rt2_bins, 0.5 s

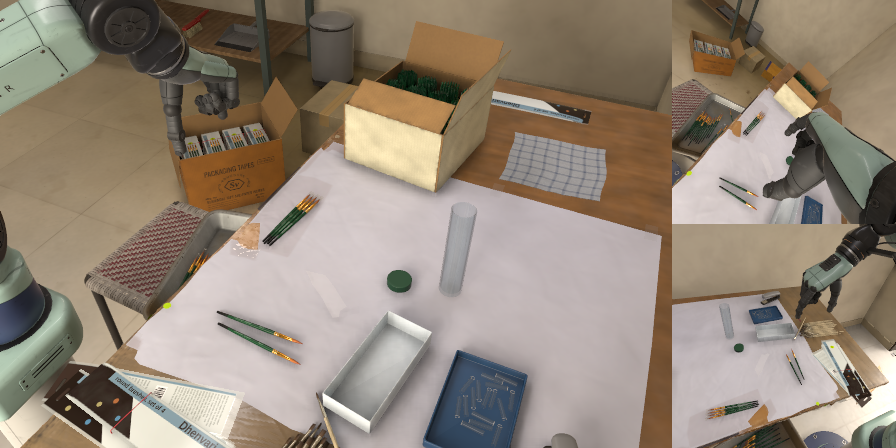R 221 -356 378, 0 0 -100, 100 0 0, 56, tips 15 -2 124, 16 95 125, 6 44 74, -10 40 66, -22 39 60. Camera -300 -812 781, 68 33 -66, 43 -90 -1

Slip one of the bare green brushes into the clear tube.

0 142 117 50 129 128 126 160 128 136 118 128 119 117 128 128 128 128 128 128 128 128 128
